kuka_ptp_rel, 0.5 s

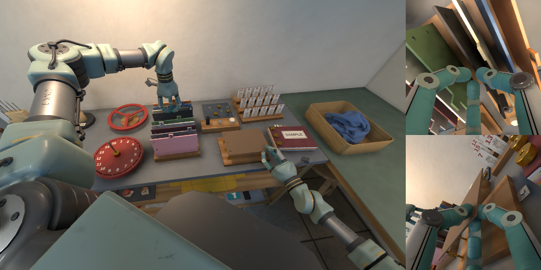R joints 36 32 -70 84 -122 -21 2, 585 -22 69, 66 75 3, -1 5 -100, 0, tips 0 -8 146, 5 5 146, -5 5 145. L joints 102 57 -112 82 -110 94 31, 528 429 162, 0 0 -100, 80 60 0, 8, tips 0 13 145, 10 -6 144, -10 -6 144. Torso joints 351. Base. Head 28 48. Camera 96 38 623, 59 31 -75, 46 -89 0

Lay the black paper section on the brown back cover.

R: PTP_REL {A1 0.47, A2 -1.07, A3 -2.50, A4 -3.80, A5 -0.58, A6 -3.91, A7 3.11}
R: GRIP(36.3)
L: PTP_REL {A1 -1.60, A2 -0.27, A3 -0.37, A4 -0.44, A5 0.51, A6 -2.30, A7 0.85}
L: GRIP(16.7)
L: SET_thumb({thumb_x 0.0, thumb_y 9.6, thumb_z 5.3})
L: SET_index({index_x 11.8, index_y -6.9, index_z 7.8})
L: SET_middle({middle_x -13.4, middle_y -8.3, middle_z 8.7})
